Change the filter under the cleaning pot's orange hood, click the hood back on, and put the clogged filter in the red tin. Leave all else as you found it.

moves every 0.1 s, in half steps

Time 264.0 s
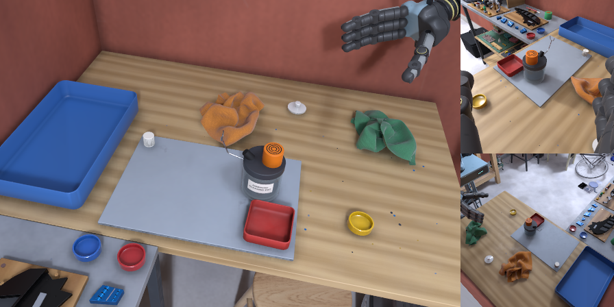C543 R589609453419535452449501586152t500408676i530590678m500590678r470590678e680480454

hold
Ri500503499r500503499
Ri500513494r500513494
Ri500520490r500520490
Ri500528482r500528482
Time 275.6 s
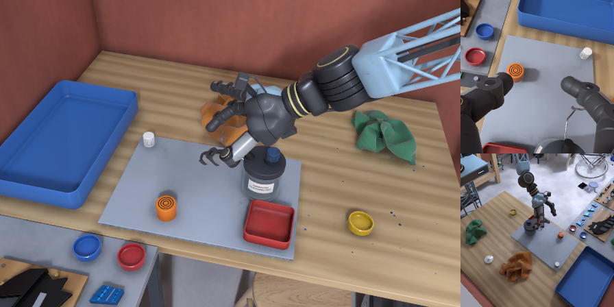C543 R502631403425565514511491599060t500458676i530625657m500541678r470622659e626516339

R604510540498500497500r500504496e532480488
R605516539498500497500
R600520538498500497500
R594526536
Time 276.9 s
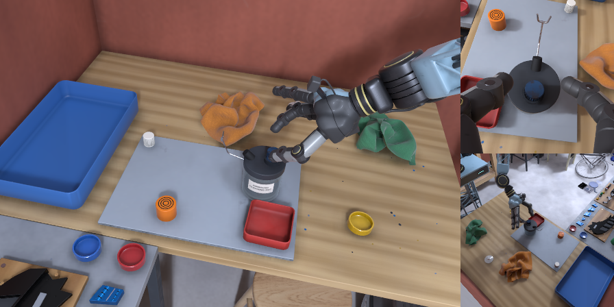C543 R535641415427567513511493599059t500458676i530625657m500540678r470622660e631517333

R498530501t500509500m500490500
R500530500t500511500m500489500r500503497
R501526502t500512500m500488500
R501522502t500512500m500488500
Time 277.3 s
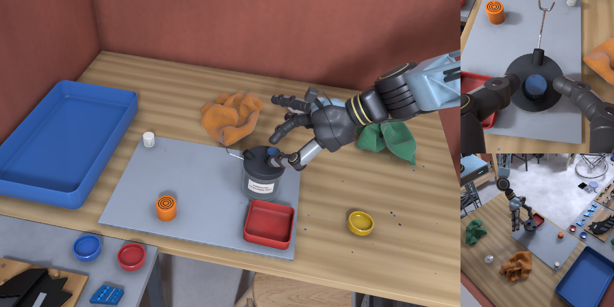C543 R535647415427567513511493599037t500468676i530625657m500529678r470621661e627523331

R500514500t500501500m500498500
R502506499t500504499i500497502m500494498r500503498
R500502500t500506498i500493506m500491497r500499501
Rt500510497i500493506m500486495r500495504
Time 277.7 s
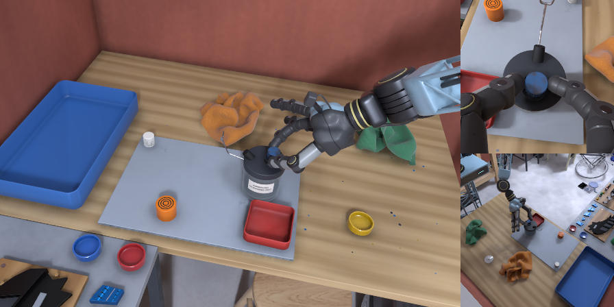C543 R535649415427567513511493599027t500473676i530623658m500523678r470622660e626526330

R500500500i500492506m500488496r500492506
Ri500492506r500492506
R500498500i500492506r500492506
R500486500i500492505r500492505
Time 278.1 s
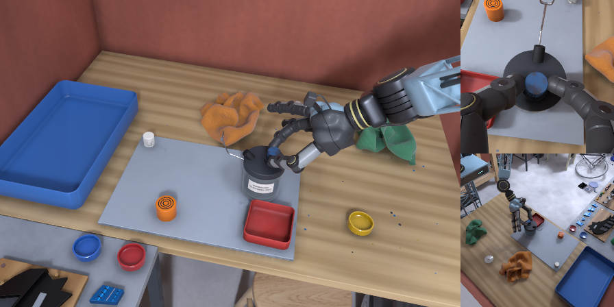C543 R535649415427567513511493599024t500474675i530613666m500521677r470613667e626525330

R498468501i500492505r500492505
R486448499i500492505
R466436495502498499500i500492505r500494503
R437442489i500492505r500494503
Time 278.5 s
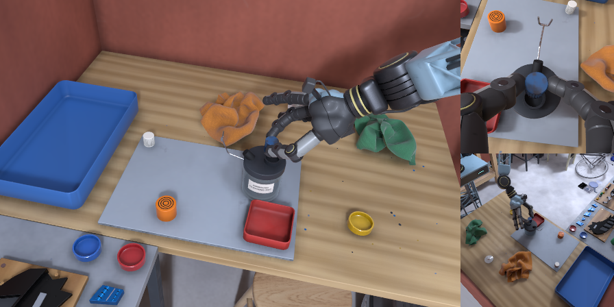C543 R531640415427567512510493599024t500474675i530603672m500521677r470605672e630516334

R411458484
R394480482r500494503
R391494482503502501500
R391506482
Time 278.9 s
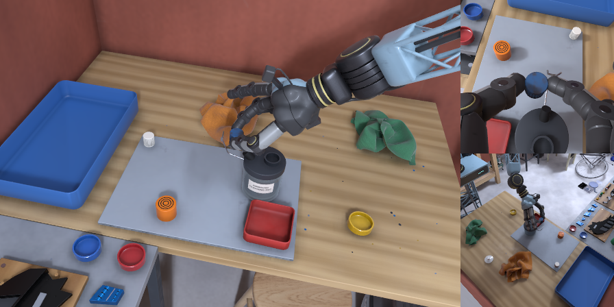C543 R510634412427567513510491599024t500474675i530598676m500521677r470598675e626514341

R393514481i500500499r500497501
R394524482
R396528483501498502500
R398536482503498501500i500497501
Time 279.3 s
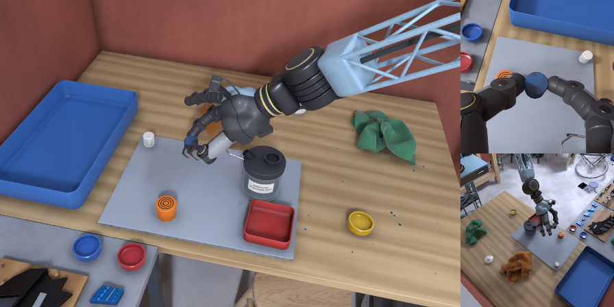C543 R487638408427567514510490599024t500474675i530597675m500521677r470595676e615522348

R398542482
R404550483e439556546
R409560485501500502500e439562546
R425574487e444578527
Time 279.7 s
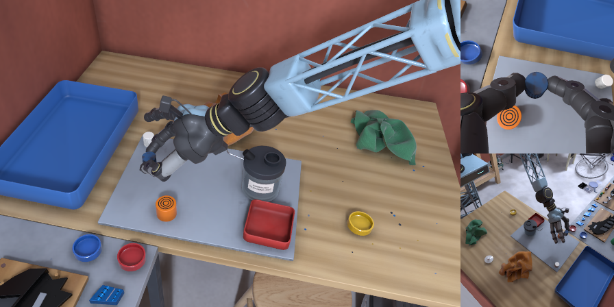C543 R466648404427567515510489599024t500474675i530595676m500521677r470595676e602533358

R443588490500500500500e451592504
R468594494e465598477
R491586496e478592460
R503568498501500502500e490574460
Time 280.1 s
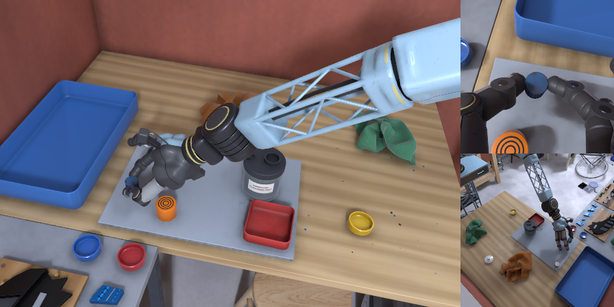C543 R457666403428567515510488599024t500474675i530595676m500521677r470595676e594551357

R503550501e494556471
R501536502e495542480
R502526499e498528485
Re499514491
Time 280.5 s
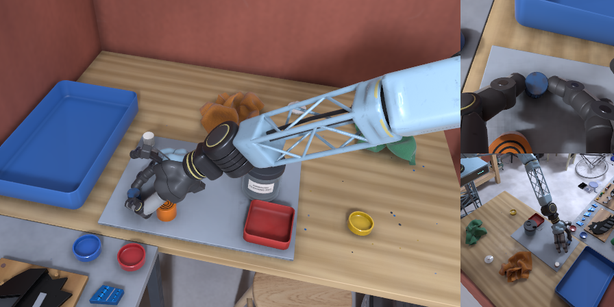C543 R457674403427567516511488599024t500475675i530595676m500521677r470595676e593559353

R503506501
hold
hold
Rt500506499m500491498
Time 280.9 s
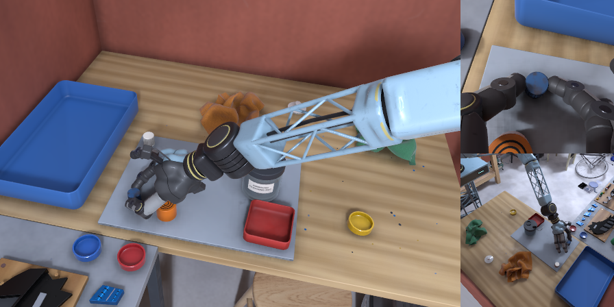C543 R458674403427566516511488599024t500475675i530595676m500522677r470595676e593560352

Rt500502499m500497499
Rt500499500m500500499
Rm500500499
R500502500t500499500m500500499
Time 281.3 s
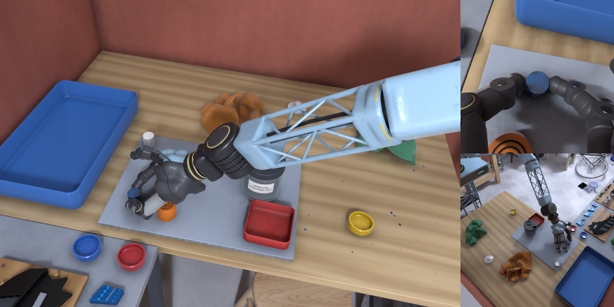C543 R458674403427566516511488599027t500474675i530595676m500523677r470595676e593560352

R500496500t500499500m500501500
R500484500t500496500m500503500
R502468503t500492500i500510495m500508501r500510495
R502450520500496500500t500489500i500519489m500511501r500517491
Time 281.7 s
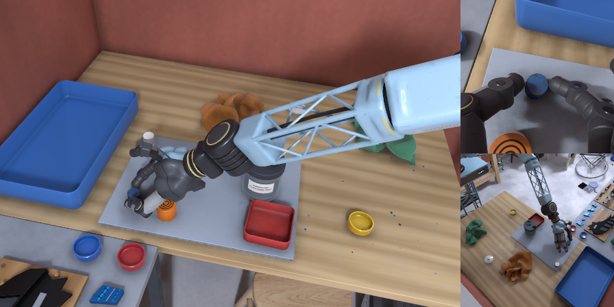C543 R458671403427566516510488599033t500470675i530596676m500526677r470596675e594557353

R503440540499494503500t500488501i500520489m500513501r500517490
R504444568499492503500t500490500i500519487m500510500r500516489
R506454587499490505500i500512491r500514489
R506470604499490505500t500497500i500508493m500503500r500511492
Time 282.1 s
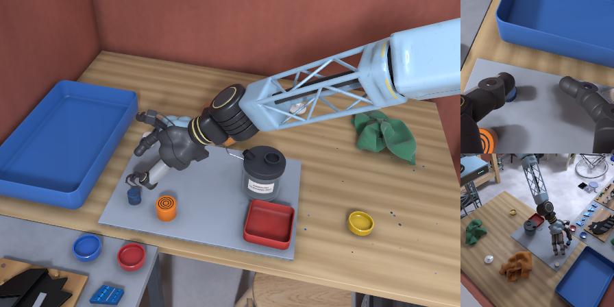C543 R459660416425565512505488599057t500459676i530619662m500539678r470617663e593550359

R507482605499490505500i500505496r500507495
R506494606499488505500r500503497
R506504606499488505500i500502499r500501499
R506518599499490505500
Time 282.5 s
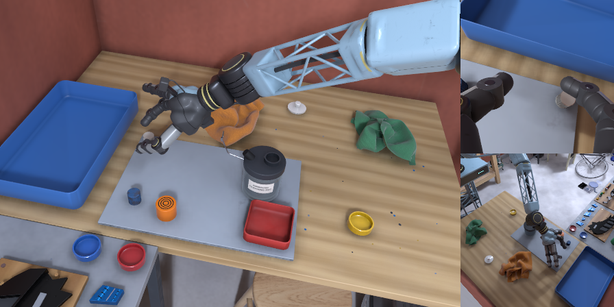C543 R460658438422562505497489599059t500458676i530625657m500540678r470622660e588552372

R506528583499492505500
R505536555499494505500r500504496e480544536
R504536530i500502498
R501522509
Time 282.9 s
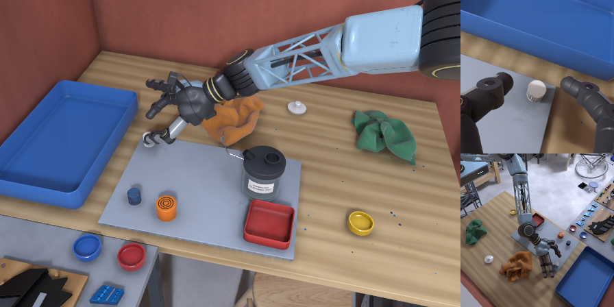C543 R461665451420560501493490599059t500458676i530623659m500540678r470622659e584560380

Rr500504496
R500500500r500503497
hold
R500502500t500502500i500502498m500498500
R497510502t500505500m500495500
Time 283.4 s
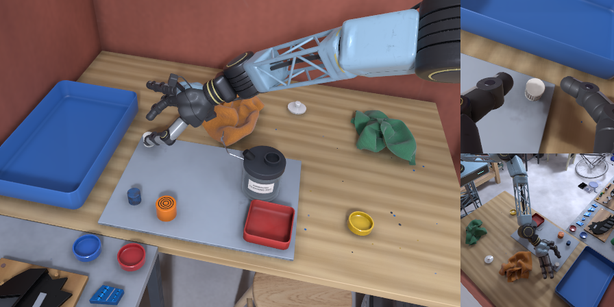C543 R461666452420559501493490599059t500458676i530623659m500540678r470621660e584561381

R492520502t500508500m500492500
R491528505t500511500i500502498m500489500
R495528503t500512500m500488500
R498524501t500512500m500488500
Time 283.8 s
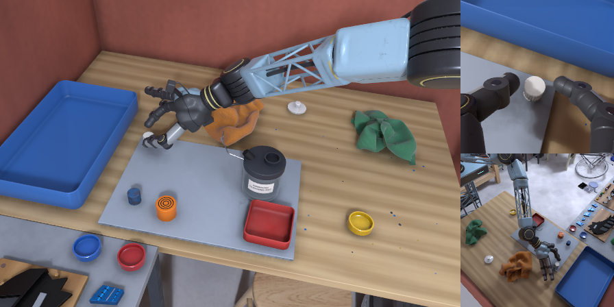C543 R460671452420560501493490599038t500468676i530622660m500529678r470621660e582565382

R500520500m500493500
R501514502t500503499i500502498m500495499r500503497
R501508502t500505498i500499501m500491497r500499500
Rt500507497i500495504m500487495r500495504
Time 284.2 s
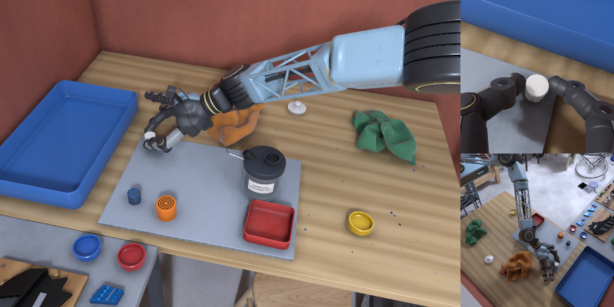C543 R460674452420559501493489599025t500474675i530621660m500522678r470620661e582568383

Ri500492506r500493505
Rt500508498i500491507r500494504
Ri500492506r500496502
R500496500i500492505
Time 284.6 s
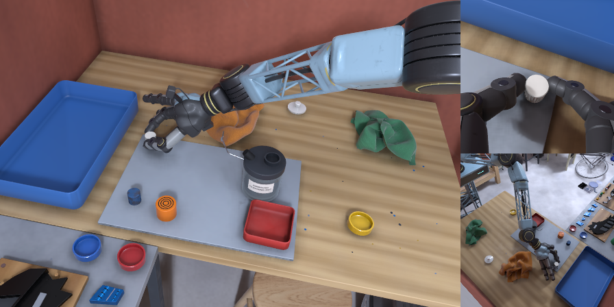C543 R460674452420559501493489599023t500475675i530612667m500521677r470606671e582568383

R500474500i500496503r500502498
R502446499i500497502e508466490
R513418494i500496502
R527406486i500499500
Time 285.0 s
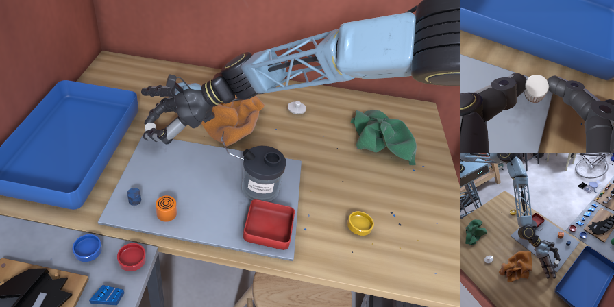C543 R461664452419559501493489599023t500475675i530606671m500521677r470602674e584560381

R546406475500498500500i500499500
R565418468i500497502
R577432461i500494503e547420446
R585440458
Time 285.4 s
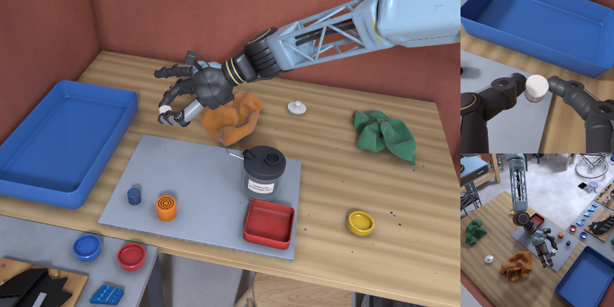C543 R474646445419559501493489599023t500475675i530603673m500521677r470602674e593542372

R587448454
R591454454i500497501m500489497r500506496
R596462454i500496501e561436449
R596466454
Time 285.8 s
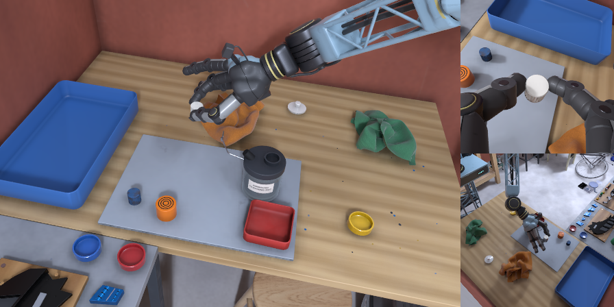C543 R493636436419559501493489599023t500475675i530597675m500522677r470603674e605526361

R597472451i500497501
R599478452
R599486452
R599496452e557468451
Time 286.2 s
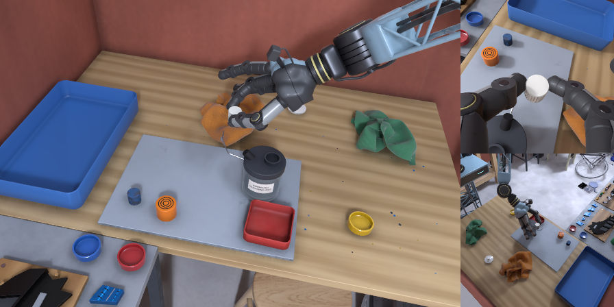C543 R514631425419559500493489599023t500475675i530594676m500522677r470603673e619515352

R598514453e546486449
R590532455502500499500e532502453
R563548469
R536558483
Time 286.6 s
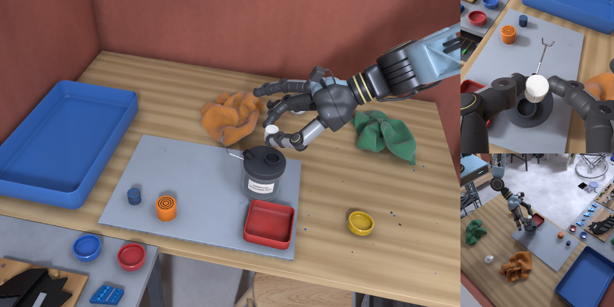C543 R532637416419559501493489599023t500475675i530594676m500522677r470603673e625515341

R515554493
R504538500
R501518502
hold
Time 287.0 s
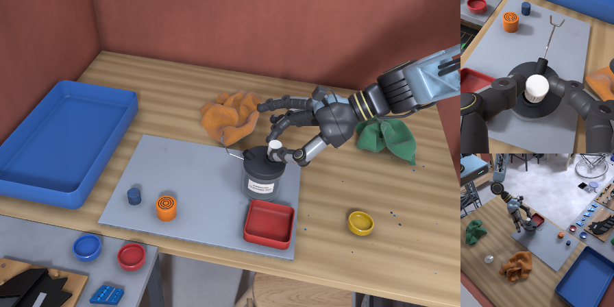C543 R534645416419559501493489599023t500475675i530594676m500522677r470603673e621522339

hold
hold
R499504498
R498508497
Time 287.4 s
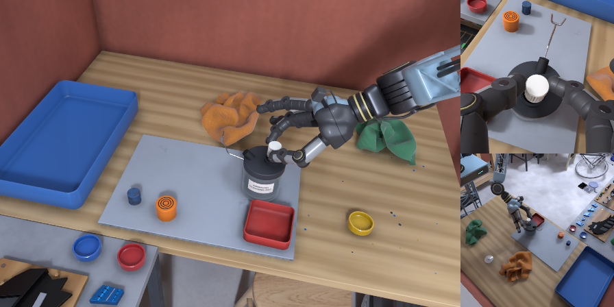C543 R534646415420559501493489599023t500475675i530594676m500522677r470603673e621523339

R500512496
R502516499
R500518500
R500516500
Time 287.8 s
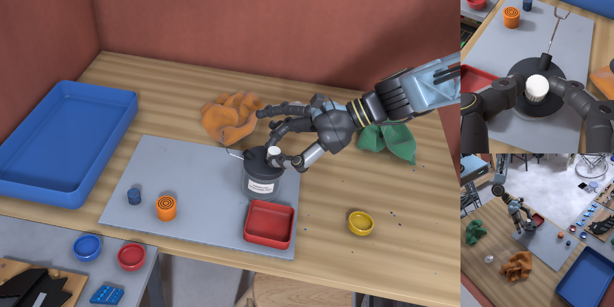C543 R534649415420559501493489599023t500476675i530594676m500522677r470603673e619526338

R500510500
hold
hold
R500500500t500503499m500494498r500503499
Rt500499500m500499500r500501500
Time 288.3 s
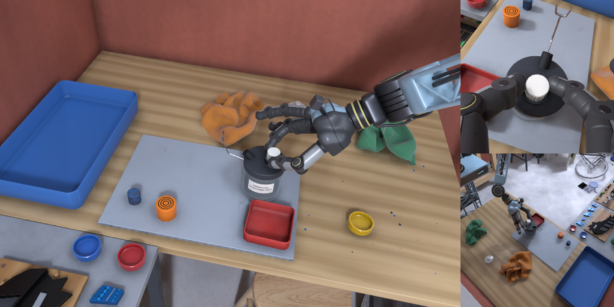C543 R534650415419559501493489599023t500476675i530594676m500522678r470603673e618527338

Rm500501500
Rt500499500
R500498500t500499500m500501500
R500496500t500498500i500502499m500501500r500502499
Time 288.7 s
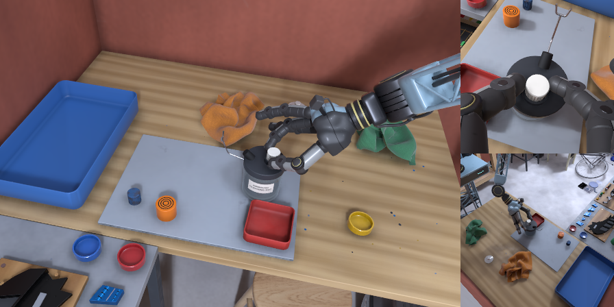C543 R534650415420559501493489599027t500474675i530594676m500524678r470603674e618527338

R500484500t500494500i500506498m500506500r500505497
R498468501t500491500i500517491m500509500r500509494
R489446497t500489500i500520489m500512500r500515489
R474432492t500488500i500518489m500512500r500511492
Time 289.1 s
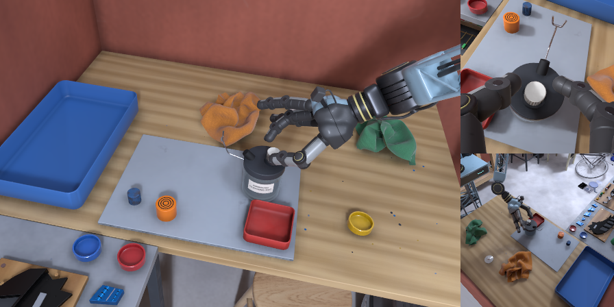C543 R533643415419559501493489599042t500466675i530609669m500532678r470610669e622520339

R448436480t500487500i500514490m500512500r500507494
R423448474t500487500m500512500r500510492
R409466466500502500500t500489500i500505496m500510500r500507494
R404480465i500505496r500507494
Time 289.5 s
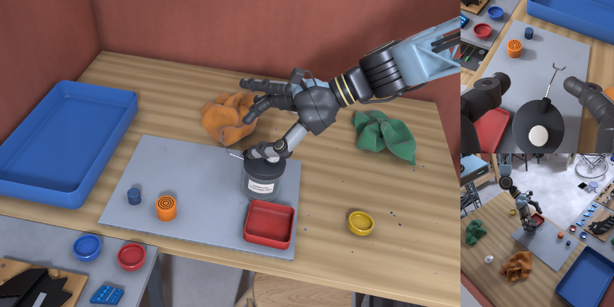C543 R518632409420559501493489599069t500453676i530621660m500545678r470622660e627513342

R403496463500506500500
R403508463499508498500r500504497
R406516464499510498500i500502498
R407526465500510500500r500502498
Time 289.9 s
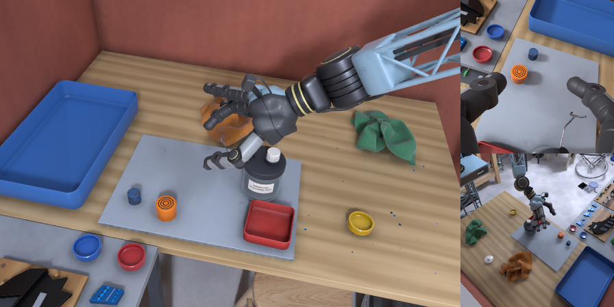C543 R497633402421561505498490599076t500449675i530623659m500548678r470624658e622518342

R409540466500510500500r500501499
R418556468500508500500i500503497
R437572477500508500500
R457588484499510498500
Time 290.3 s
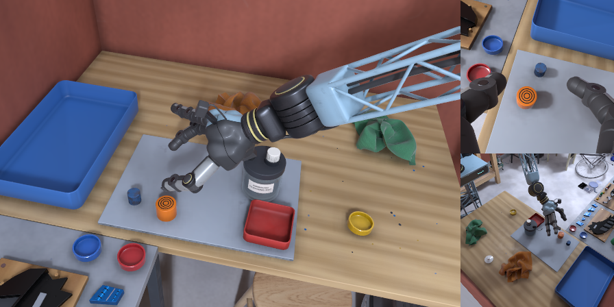C543 R480643396421561510505489599076t500449675i530622659m500548678r470625657e613531341

R479594489499508498500
R496590498500506500500
R503572501
R502550499500502500500
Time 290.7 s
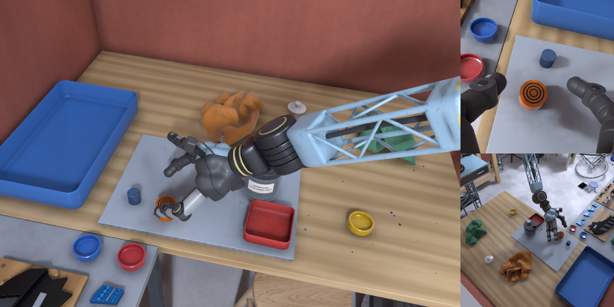C543 R477661394422562513509490599076t500449675i530622659m500548678r470625657e607548335

R501526502500502500500e499534482
Re502518487
hold
hold
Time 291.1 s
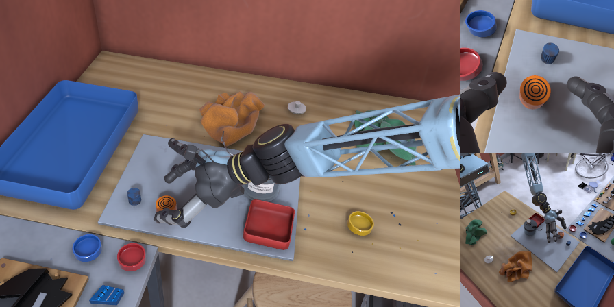C543 R477665394423562514510490599076t500449675i530622659m500548678r470625657e607552333

hold
hold
R501510502t500504500i500502498m500497500
R499520503t500507500m500493500
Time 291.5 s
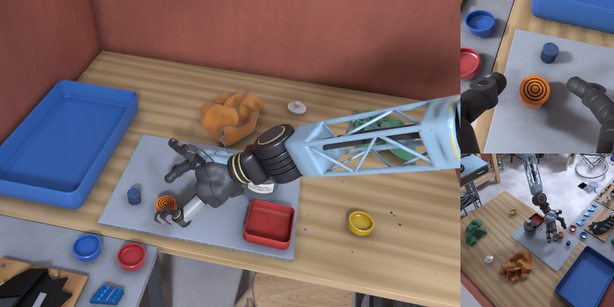C543 R477665395423562514510490599076t500449675i530622659m500548678r470625657e607553333

R499528503t500510500m500490500
R499530503t500512500i500503497m500488500
R501528502t500512500m500488500
R501522502t500512500m500488500e501534483
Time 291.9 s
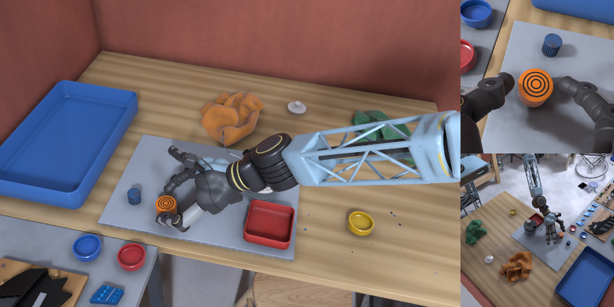C543 R477671395423562514510490599052t500461676i530621660m500536678r470625657e606559332

R500514500t500502500m500497499e503532482
Rt500510498i500501499m500485496r500496504e503522486
R500502500t500517495i500498502m500472490r500493506
Rt500525492i500494504m500464486r500493506
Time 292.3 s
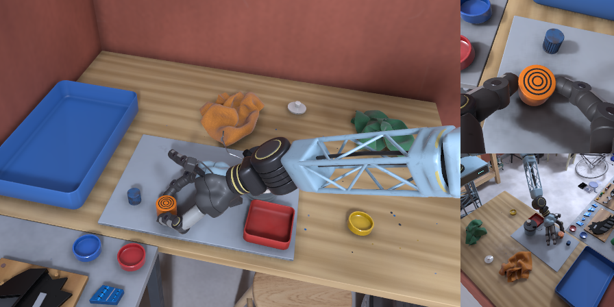C543 R477673395423562514510490599040t500466675i530619662m500529677r470622660e606563329

Ri500493506r500492506
Rt500525492i500493505m500465486r500492506
R500496500i500492505r500492506
R500476500i500492505r500492505
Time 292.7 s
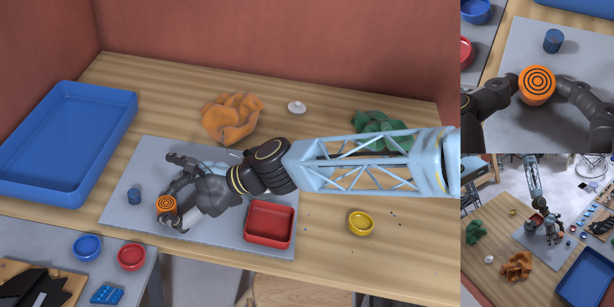C543 R477673395423562514510490599038t500467675i530611668m500529677r470612667e606563329

R500448500t500524492i500492505r500492505
R501418502500498500500t500523492i500492505m500465486r500493505
R501402502i500493504m500466486r500492504
R501392502500498500500t500522493m500466487r500495503
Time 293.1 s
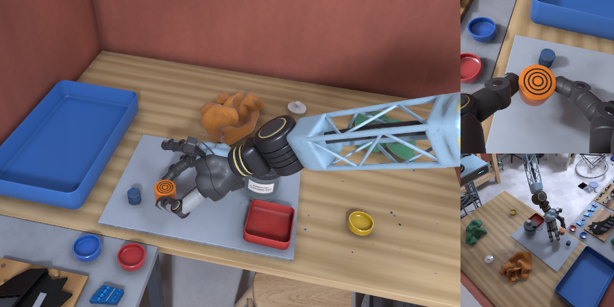C543 R477658395422562514509490599038t500468675i530601674m500529677r470604673e609549332

R507392503500496500500r500500499e527396537
R530406510i500498501r500498501e535404530
R555422521500498500500e544416515
R579442527500496500500m500467487r500495502
